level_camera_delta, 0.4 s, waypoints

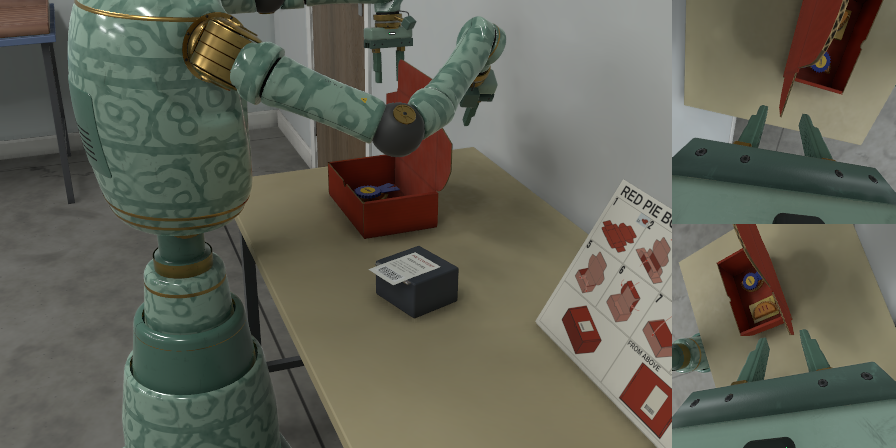R 229 576 1711, -16 87 46, 98 9 16, 44. L 116 591 2086, 2 99 -16, -94 -4 -34, 45. Base. Camera 1638, -1 43 90, 100 2 0

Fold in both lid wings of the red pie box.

R508552498510484493500 L500506500499504498500 B500500500
